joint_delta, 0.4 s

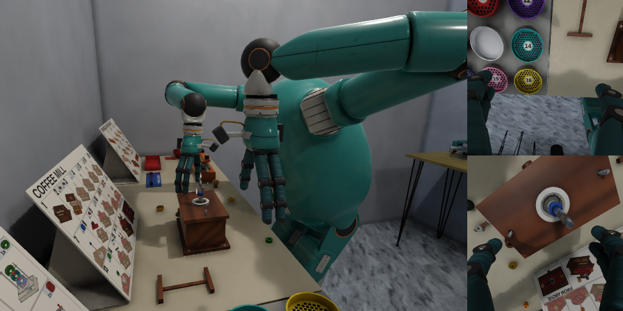R joints 111 35 -79 111 89 -82 39, 386 42 160, 7 5 -100, 48 87 8, 114, tips 0 -66 146, 12 66 147, -12 66 147. L joints 92 124 -66 132 -68 83 -58, 311 405 251, 1 0 -100, 0 -100 0, 126, tips 0 75 145, 12 -74 147, -12 -74 147. Torso joints 428. Base. Camera 486 840 442, -28 -93 -24, -96 28 2

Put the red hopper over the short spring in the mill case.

R454661490594490515503492t500504499i500495499m500496500 L499499499501499499501500 T501 B500500500
